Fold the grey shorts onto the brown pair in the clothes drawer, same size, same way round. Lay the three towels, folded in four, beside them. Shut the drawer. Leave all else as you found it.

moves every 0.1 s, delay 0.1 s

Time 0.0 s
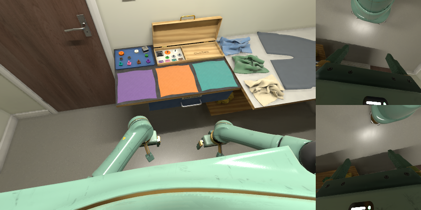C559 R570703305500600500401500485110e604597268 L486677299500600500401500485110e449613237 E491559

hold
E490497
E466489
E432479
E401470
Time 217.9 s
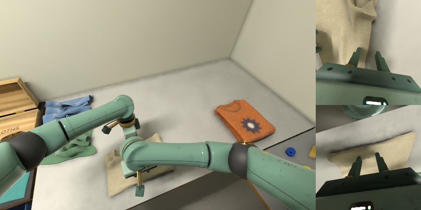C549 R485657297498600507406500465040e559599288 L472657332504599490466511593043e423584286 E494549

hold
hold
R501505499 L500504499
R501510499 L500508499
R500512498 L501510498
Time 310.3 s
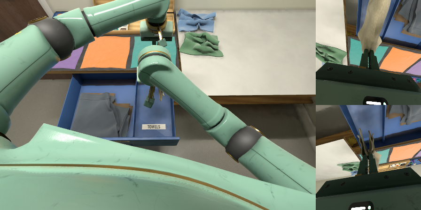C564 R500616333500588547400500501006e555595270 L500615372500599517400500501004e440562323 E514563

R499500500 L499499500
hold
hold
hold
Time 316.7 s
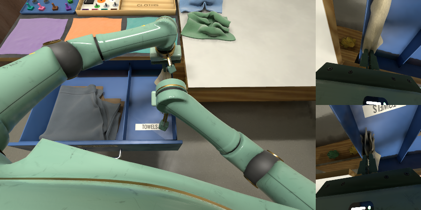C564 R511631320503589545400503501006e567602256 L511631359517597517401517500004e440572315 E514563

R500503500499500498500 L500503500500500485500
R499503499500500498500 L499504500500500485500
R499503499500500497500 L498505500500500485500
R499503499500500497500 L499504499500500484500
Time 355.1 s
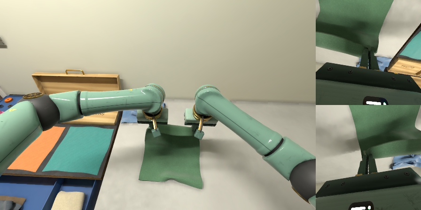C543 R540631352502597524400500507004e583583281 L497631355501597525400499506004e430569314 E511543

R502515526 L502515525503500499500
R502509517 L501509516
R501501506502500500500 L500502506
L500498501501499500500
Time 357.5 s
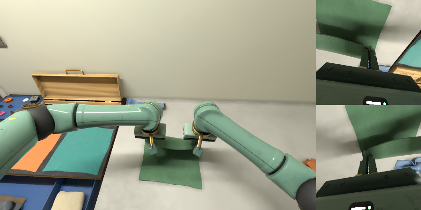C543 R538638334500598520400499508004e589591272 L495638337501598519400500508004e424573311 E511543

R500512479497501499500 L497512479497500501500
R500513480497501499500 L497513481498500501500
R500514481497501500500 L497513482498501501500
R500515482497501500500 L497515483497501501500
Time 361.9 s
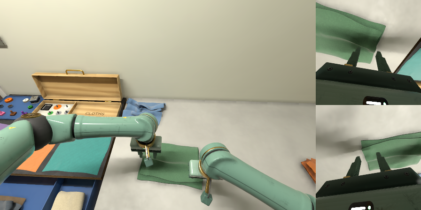C543 R541648308501598520400500507046e599599255 L491649330501600508400500507046e422578308 E511543

R500500500500500500500
L500500499
hold
hold
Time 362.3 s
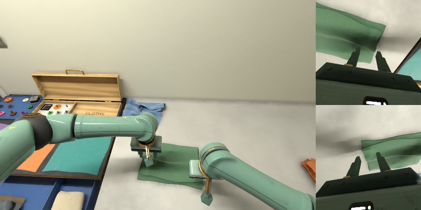C543 R541648308501598520400500507046e599599255 L491649330501600508400500507046e422578308 E511543

hold
R496501497503500500500 L506500514501500500500
R491503493506501499506 L513501527
R487504493507501499500 L518502528502500500500
R483504495507500500500 L520502524
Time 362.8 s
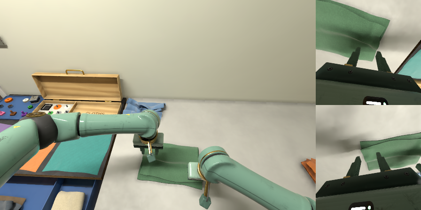C543 R538649306502597526400500508052e598601253 L495649337500600509400500507046e429578309 E511543

R480505497507500500500 L521503519502501500500
R478507498507501499500 L523504515502501500500
R476508499507501499500 L524505512503501499500
R476509500507500500500 L523506509
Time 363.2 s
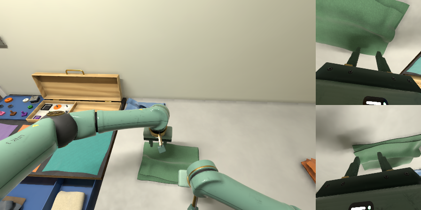C543 R530652305504593536400501509052e591605252 L504651345500599511400499508046e441579310 E511543

R477509502507500500500 L522508506502501500500
R478510503507501499500 L521509503502501500500
R480512504507501499500 L518510502503501499500
R481513505508500500500 L515511501
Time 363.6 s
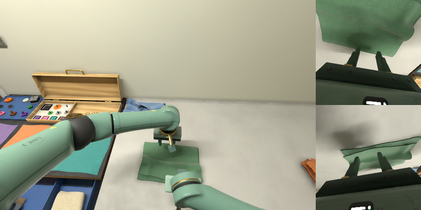C543 R520656306505589545400501510052e582609252 L513655347501599514400500509046e451581308 E511543

R485514506508500500500e489501504 L511512500502500500500
R490513506506500500500 L507511499502500500500
R496508504504500500500 L503507499
hold
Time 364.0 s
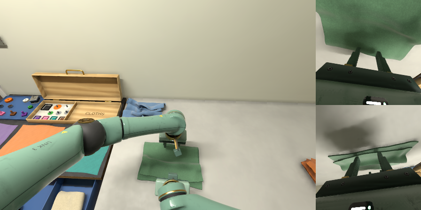C543 R514662309506584553400500510052e578609253 L517660348501599516400500509046e456583306 E511543

hold
hold
R500502501 L500503500
R500504501 L500506500
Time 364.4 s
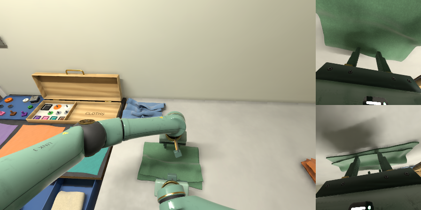C543 R514663309505584554400500510052e578609253 L517660348501599517400500509046e456583306 E511543

R500504501 L500508499
R500504500 L500507499
R500504500 L500507499
R500504501 L500507499
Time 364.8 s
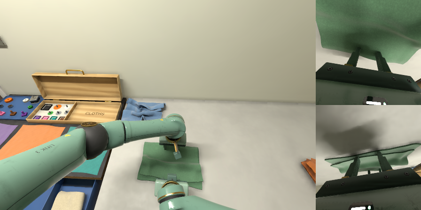C543 R514665309505584554400500510052e578609253 L518664347501599517400500509046e458585305 E511543

hold
hold
hold
R500500500500500500494 L500501500500501500495
hold
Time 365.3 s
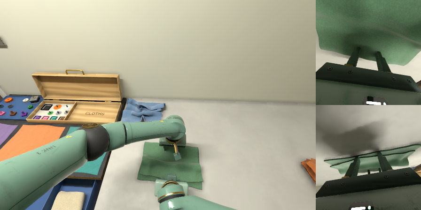C543 R514666310505584554400500510051e578609253 L518665348502599517400500509046e458585305 E511543

hold
hold
R500500500500500500494 L500500499500499500495
hold
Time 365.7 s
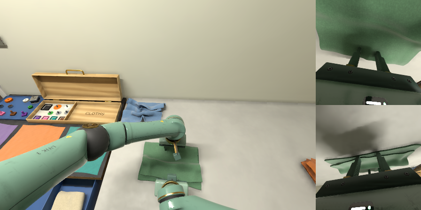C543 R514665310505584554400500510040e578609253 L518665348502599517401500510036e458585305 E511543

L500501500500500500500
hold
hold
R500500500500500500495 L500500500500500500495
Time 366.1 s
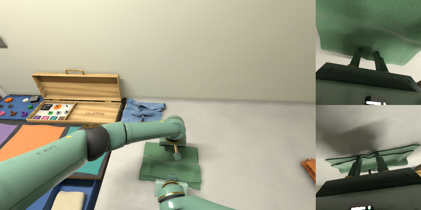C543 R514665310505584554400500510040e578609253 L518665348501599517400500510037e458585305 E511543

hold
hold
hold
R500500500500500500494 L500501500500500500495
hold
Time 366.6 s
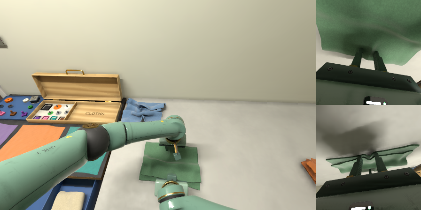C543 R514665310505584554400500510029e578609253 L518665348501599517400500510027e458585305 E511543

hold
R500500500500500500495 L499500499500500500495
hold
hold
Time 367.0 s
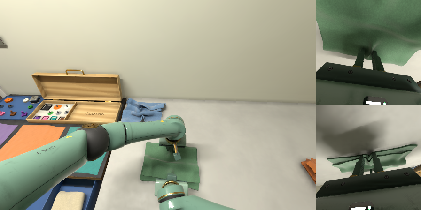C543 R514665310505584554400500510024e578609253 L517665347501599517401500510022e458585305 E511543

R500500500500500500494 L500501500500500500495
hold
L500500500
R500500500500500500495 L500500500500500500495
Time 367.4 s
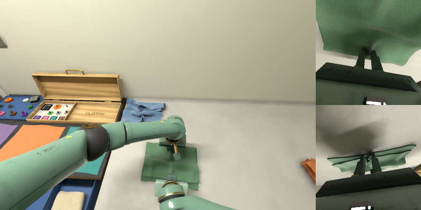C543 R514665310505584554400500510013e578609253 L518665347501599517401500510013e458585305 E511543

hold
R500500500500500500495 L500500500500500500496
hold
L500500500500499500495
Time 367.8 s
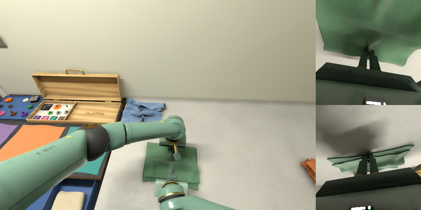C543 R514666310505584554400500510008e578609253 L518665347501599517401500510009e458585305 E511543

hold
hold
hold
hold
hold
hold
L500501500
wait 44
R500494500 L500494500
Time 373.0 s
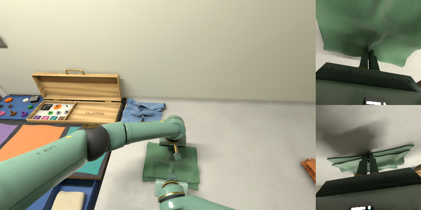C543 R514665310505584554400500510008e578609253 L518665347501599517400500509005e458585305 E511543

R500488500 L500488500
R500485500 L500486500
R499485499 L500485500
R499485500e501499503 L500485500
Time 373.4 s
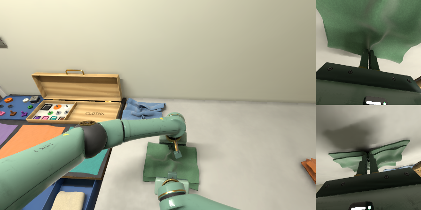C543 R514659310505584554400500510008e579609253 L518658347501599517400500509005e456583306 E511543

R500485500 L500485500e494491507
R500486500 L500486500e495491506
R500487499 L499486500
R500491499 L500491500
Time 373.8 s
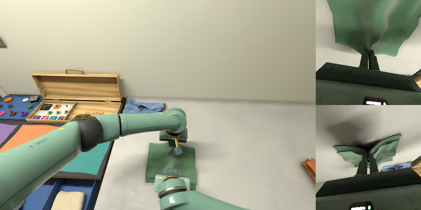C543 R514653310505584554400500510008e579609254 L517652348501599517400500509004e453580309 E511543

R500497500
hold
hold
hold
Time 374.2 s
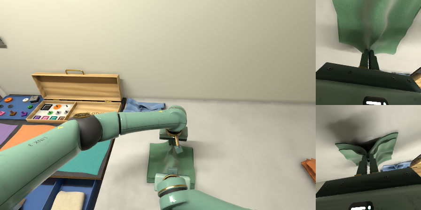C543 R514653310505584554400500510008e579609254 L518652348501599517400500509004e453580309 E511543

hold
R500489499 L500489500
R500478499 L500478500
R499473499 L500474501
R499473499e495500502 L500475501500500500500
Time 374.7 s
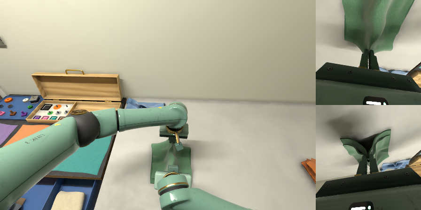C543 R514645310505584554400500510008e578609253 L518645348501599517400500509004e451577311 E511543

R500474499e495500502 L500475501
R500474500e493501501 L500476501
R499477500499500502500e494501500 L499477501500500503500
R497480500499500505500e496500501 L497480501500500505500
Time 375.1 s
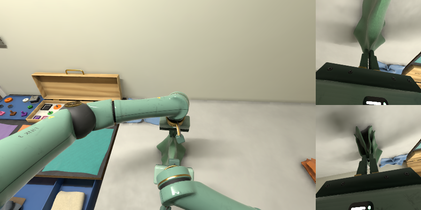C543 R514634310504584554400499510008e576610254 L517635348500599517400499510004e450572313 E511543

R494482502499500506500 L494482502500499506500
R492483504499499506500 L491484504500499506500
R488485505499499505500 L488485505501500506500
R485486505499499505500 L485487506501500506500
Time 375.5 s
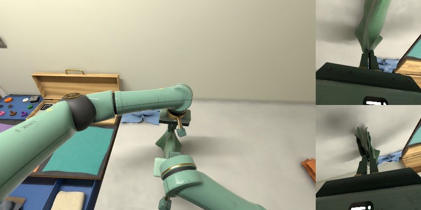C543 R510627311496585552401490509008e573609255 L514628350492598518401490509004e451567315 E511543

R482488507499499506500 L482488507500499506500
R479489508499499506500 L479489509500499506500
R476490510499499506500e486494513 L475491510501499507500
R474492511499499506500e485492514 L472492511501499507500
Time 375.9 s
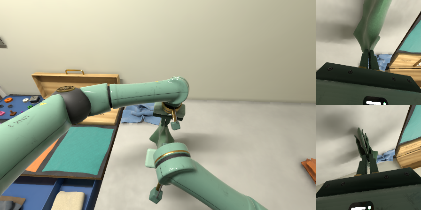C543 R502623315488586550402482508008e567608259 L505623353483597518402482508004e447563317 E511543

R470494512499499506500e483492513 L470493513500500506500
R467495513499499506500e480491513 L467495514500500506500
R464496514499499507500e479490514 L463497515501499506500
R461497516499499507500e477488514 L460498516501499506500
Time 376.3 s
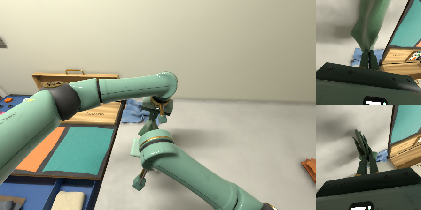C543 R488621321480585548404473507008e558604265 L490621359475595519404473507004e440561317 E511543

R458499517499499506500e474486514 L456499517501499506500
R459500516499499506500e474485512 L457500517501499506500
R473500510500499504495 L473500511500500504500
R491499503 L492499503500500502500
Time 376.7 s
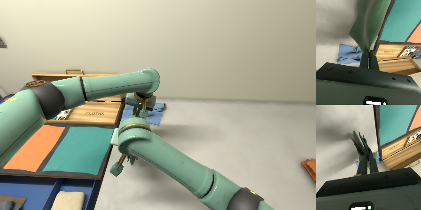C543 R472621327473584547406467507005e548598270 L475621366468593519406467506004e432560317 E511543

hold
L501499499
hold
hold
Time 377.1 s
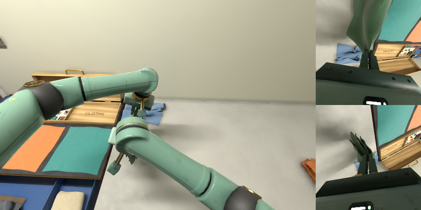C543 R472621327473584547406466506005e548598270 L474621366468593519406466506004e432560317 E511543

hold
hold
hold
hold
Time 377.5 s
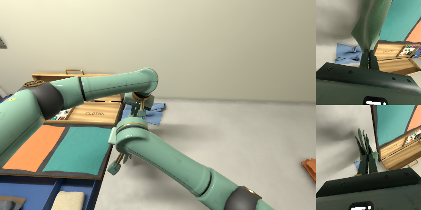C543 R472621327473584547406466506005e548598270 L474621366468593519406466506004e432560317 E511543

hold
B498500500
B490501500
B478503500
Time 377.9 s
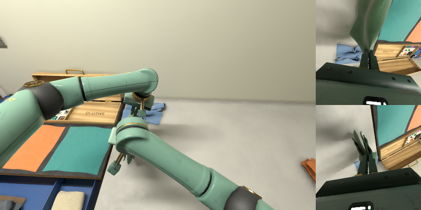C544 R472621327473584547406466506005e548598269 L474622366468593519406466506004e431560316 E511543

B467505500
B456507500
B447508500
B442508500
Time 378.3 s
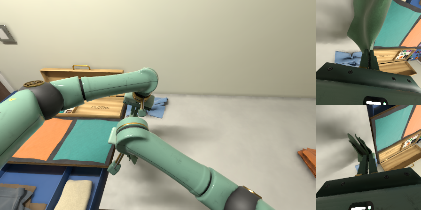C543 R472621327473584547406466506005e548598270 L474621366468593519406466506004e432560316 E511543

B438509500
B436510500
B439509500
B441508500
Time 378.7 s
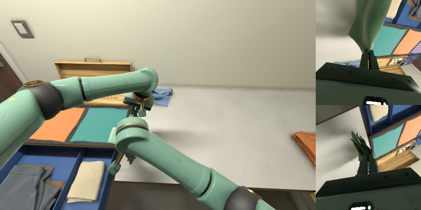C543 R472621327473584547406466506005e548598271 L474621366468593519406466506004e432560317 E511543

B448508500
R501500501500500501500 B456507500
B467505500
B479503500
